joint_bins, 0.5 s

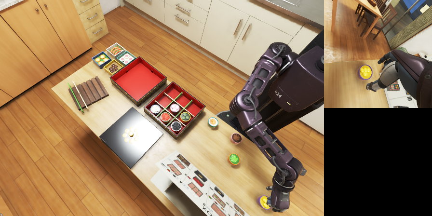R joints 86 -12 -92 75 67 -56 35, 446 280 96, 0 -1 -100, 52 85 -1, 43, tips 13 1 105, 13 77 106, 5 36 62, -8 33 55, -18 33 50. Torso joints 597. Base. Camera 824 19 879, -27 -38 -89, -83 56 2

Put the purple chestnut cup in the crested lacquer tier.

121 118 125 114 124 132 125 136 128 128 128 128 128 128 128 128 128 128 128 128 128 128 128 127 128 128 128
